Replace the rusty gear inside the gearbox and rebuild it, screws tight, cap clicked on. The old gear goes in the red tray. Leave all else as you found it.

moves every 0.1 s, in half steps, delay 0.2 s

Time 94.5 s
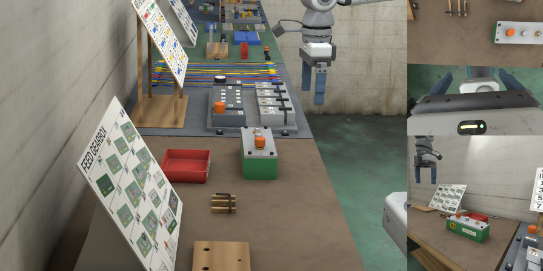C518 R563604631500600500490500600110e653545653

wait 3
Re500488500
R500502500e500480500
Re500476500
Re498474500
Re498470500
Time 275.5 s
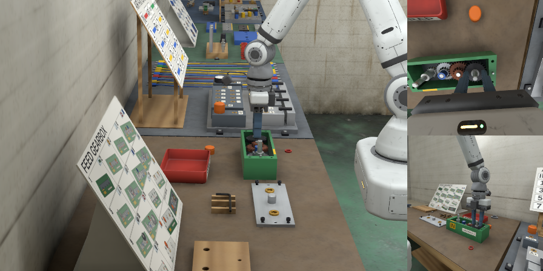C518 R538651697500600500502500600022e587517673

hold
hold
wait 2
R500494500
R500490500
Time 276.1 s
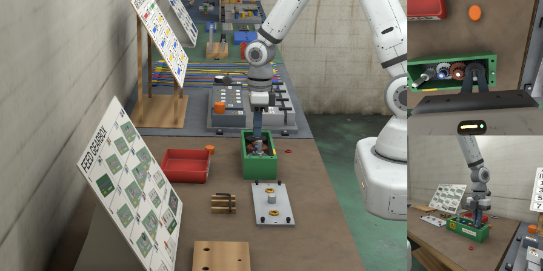C518 R538651697500600500502500600011e587517673

R500482500
R500474500
R500460500
R500452500
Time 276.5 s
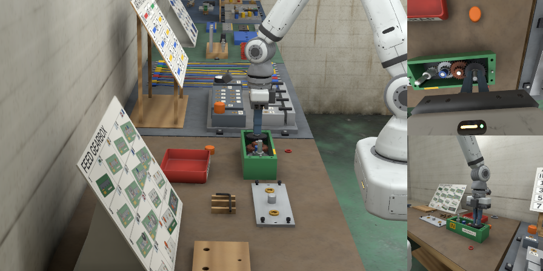C518 R538647697500600500502500600011e590516672

R500448500
R500448500
R498450494
R496454486
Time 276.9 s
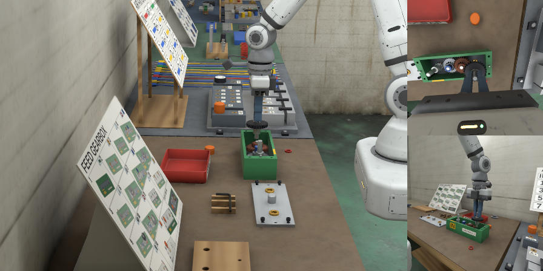C518 R538637697500600500502500600011e597512669

R492460464
R485464440
R479470416
R475476402
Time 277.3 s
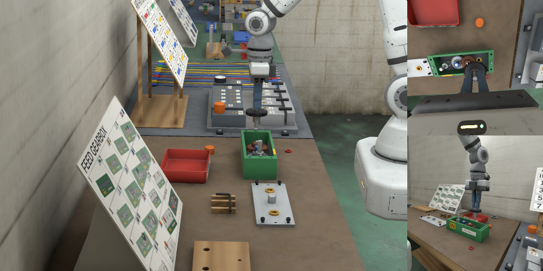C518 R536628689500600500502500600011e603510664

R473484396
R473492396
R475498394
R475504394
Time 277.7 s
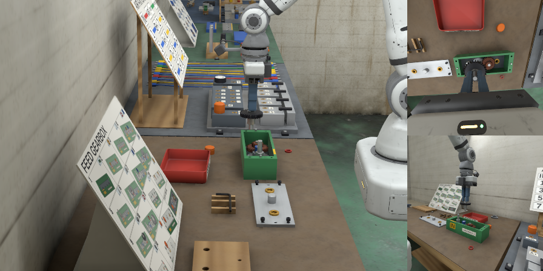C518 R531624667500600501502499600011e604509657

R473508394
R473510394
R473514394
R473516394
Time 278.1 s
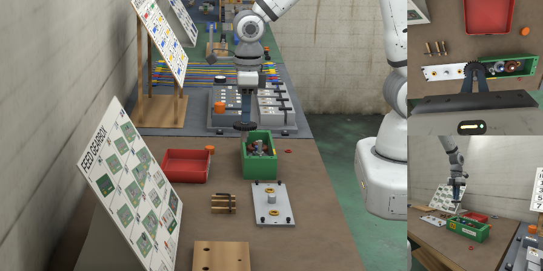C518 R525626644500600501502499600011e598511651

R473518394498502500500
R473518394
R473518394
R473518394
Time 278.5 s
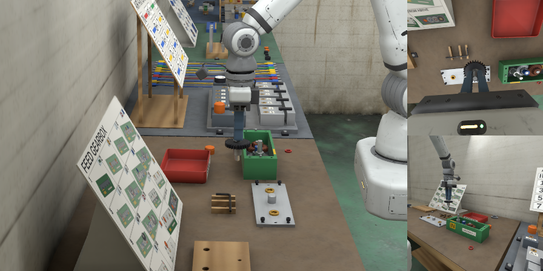C518 R519630621501600500503500600011e590515643

R473520394
R473520394
R473520394
R475520394
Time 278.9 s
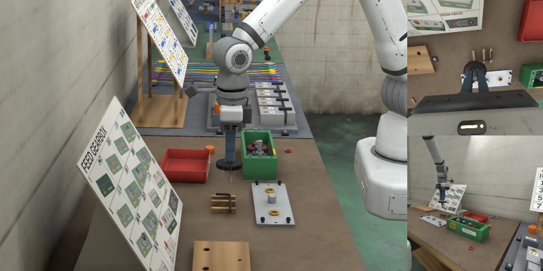C518 R513634598501600500503500600011e581521631

R475520394
R473520394
R473520394
R475518398
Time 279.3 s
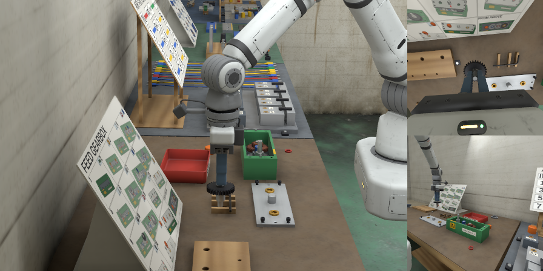C518 R508638575501600500503500600011e573531618

R477518412
R481516430
R488514456
R494512478
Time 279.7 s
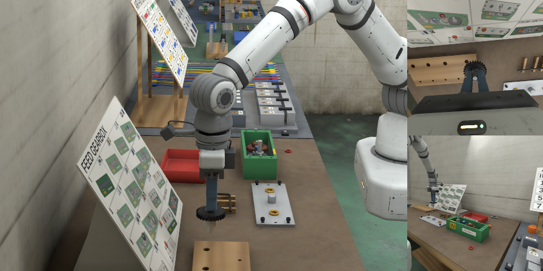C518 R503643556501600500503500600011e568542607

R498510492
R500508498
hold
hold
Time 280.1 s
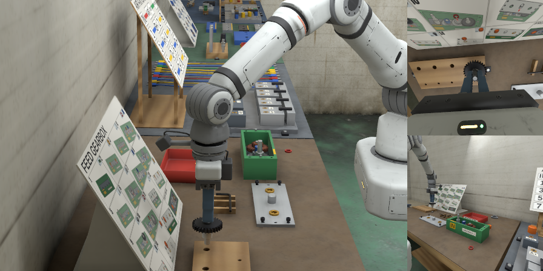C518 R502645553500600500502500600011e566545605

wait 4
R498498500
R498500498
R498502498
R500506498
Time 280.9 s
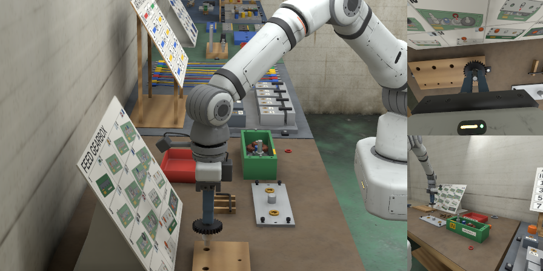C518 R502646553500600500502500600011e566545604

R500510500
R500512500
R500512502
R500512500
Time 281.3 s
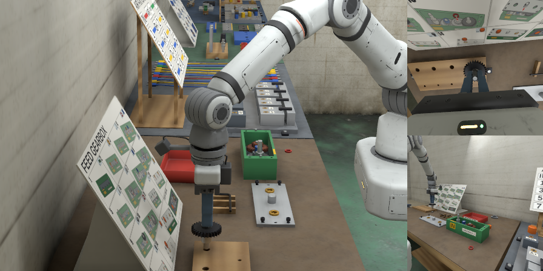C518 R502648552500600500502500600011e565546604

R500512500
R500508500
hold
R500498500
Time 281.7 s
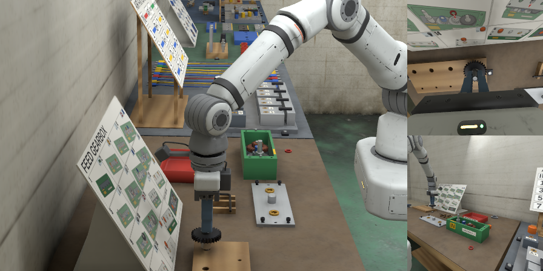C518 R501651552500600500502500600011e565547603

R500498500500502502500
hold
hold
R500500500500500500511
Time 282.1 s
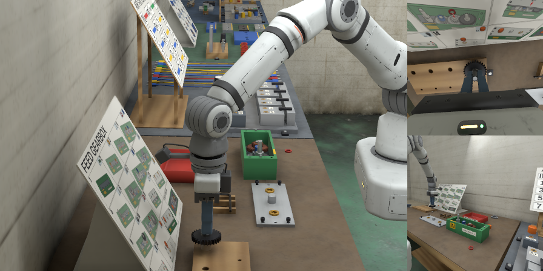C518 R502651552500600500503500600011e565547603

hold
hold
hold
hold
hold
